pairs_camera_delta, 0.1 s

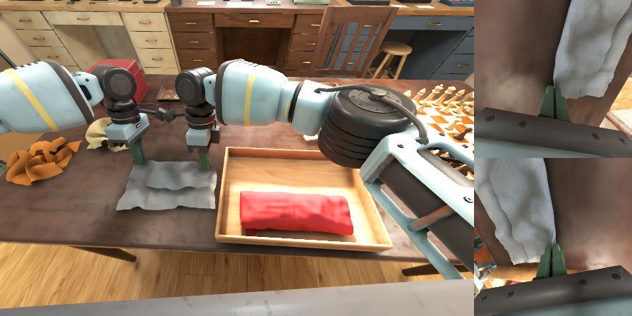R -90 18 497, -2 82 57, 4 -57 82, 2. L -277 5 509, -2 83 56, -5 55 -83, 2. Base. Head -3 52. Camera 424, 0 -61 -79

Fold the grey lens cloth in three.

R: position x=+0 y=+1 z=+1 rotation rx=+0.8 ry=+0.0 rz=+0.0 grip=+10 | L: position x=+0 y=+1 z=+1 rotation rx=+1.3 ry=+0.0 rz=+0.0 grip=+10
